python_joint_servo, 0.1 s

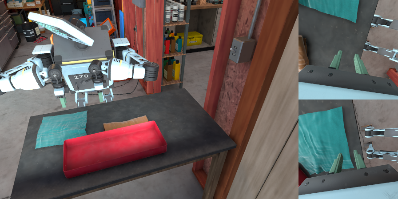R joints 123 44 -80 138 97 -97 4, 347 -156 85, 0 -1 -100, -100 -1 0, 34. L joints 122 24 -80 128 95 -98 14, 349 60 86, 0 0 -100, -100 1 0, 38. Torso joints 315. Base. Camera 1420 83 782, -80 21 -57, 26 97 0
right.servo_j([2.140, 0.760, -1.391, 2.404, 1.695, -1.701, 0.067])
right.gripper.move(0.034)
left.servo_j([2.135, 0.425, -1.402, 2.239, 1.662, -1.706, 0.237])
left.gripper.move(0.038)
torso.move(0.315)
base.move(0.000, 0.000, 0.000)

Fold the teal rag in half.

right.servo_j([2.140, 0.758, -1.391, 2.403, 1.696, -1.701, 0.068])
base.move(0.002, -0.032, -0.002)
